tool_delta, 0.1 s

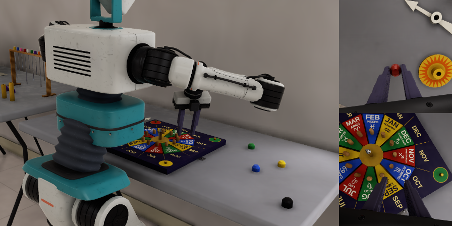R 81 492 1392, -8 95 30, 97 1 24, 42. L -235 506 1842, 0 100 1, -3 1 -100, 26. Base. Camera 573, 1 29 96, 100 -4 0

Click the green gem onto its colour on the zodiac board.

R498555499499493500500 L541534500499499504474 B500500500
